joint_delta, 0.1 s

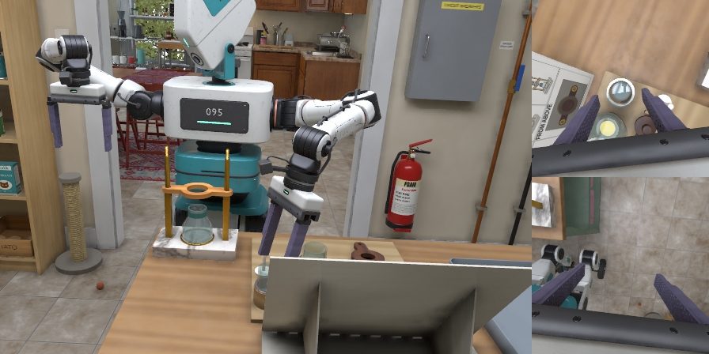R joints 11 115 19 126 -52 98 -140, 279 -341 232, 0 0 -100, 0 -100 0, 128. L joints 109 34 -113 69 116 -72 -28, 608 211 115, 14 -22 -97, -84 -54 0, 78. Torso joints 278. Base. Camera 1418 216 608, -93 -4 -36, -6 100 5

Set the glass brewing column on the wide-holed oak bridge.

L477494501500488521504500 B500500500
